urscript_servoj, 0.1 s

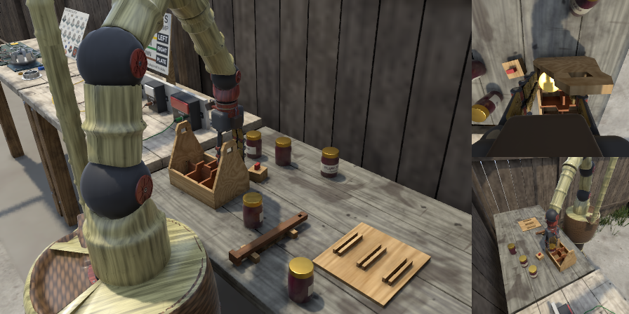R joints -47 14 34 95 0 38 113, 394 394 108, -1 0 -100, -92 -40 1, 60. Torso joints 269. Camera 14 -703 767, 30 82 -49, 93 -37 -5
servoj([-0.8232, 0.2385, 0.5859, 1.6540, 0.0059, 0.6658, 1.9761])
rq_move(139)
set_torso([0.269])

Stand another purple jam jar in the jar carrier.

servoj([-0.8220, 0.2254, 0.5757, 1.6563, 0.0057, 0.6867, 1.9753])
rq_move(124)
